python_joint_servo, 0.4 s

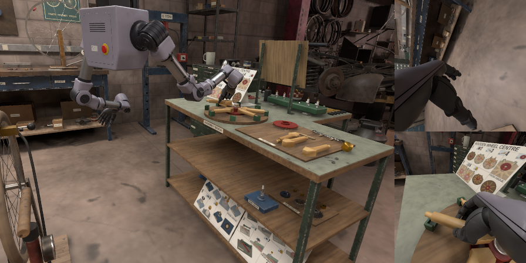R joints 36 7 76 43 -86 -12, 627 -198 887, -19 40 -90, 91 42 0, 20, tips 14 30 124, 22 64 125, 5 65 124, -12 43 56, -28 40 51. L joints -20 12 95 -24 -95 69, 188 445 667, -52 1 -85, -22 -97 12, 96, tips 15 12 123, 26 -105 124, 5 -106 125, -16 -106 122, -40 -102 103. Torso joints 433. Base. Camera -725 -1073 1232, 74 58 -33, 63 -78 4
right.servo_j([0.632, 0.130, 1.334, 0.743, -1.500, -0.206])
right.gripper.move(0.020)
right.move_thumb(0.014, 0.030, 0.124)
right.move_index(0.022, 0.064, 0.125)
right.move_middle(0.005, 0.065, 0.124)
right.move_ring(-0.012, 0.043, 0.056)
right.move_little(-0.028, 0.040, 0.051)
left.servo_j([-0.346, 0.210, 1.653, -0.424, -1.659, 1.209])
left.gripper.move(0.096)
left.move_thumb(0.015, 0.012, 0.123)
left.move_index(0.026, -0.105, 0.124)
left.move_middle(0.005, -0.106, 0.125)
left.move_ring(-0.016, -0.106, 0.122)
left.move_little(-0.040, -0.102, 0.103)
torso.move(0.433)
base.move(0.000, 0.000, 0.000)

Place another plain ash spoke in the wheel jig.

right.servo_j([0.601, 0.130, 1.363, 0.735, -1.459, -0.194])
right.gripper.move(0.005)
right.move_thumb(0.018, 0.060, 0.111)
right.move_index(0.020, 0.046, 0.118)
right.move_middle(0.005, 0.052, 0.118)
right.move_ring(-0.012, 0.042, 0.056)
right.move_little(-0.027, 0.039, 0.051)
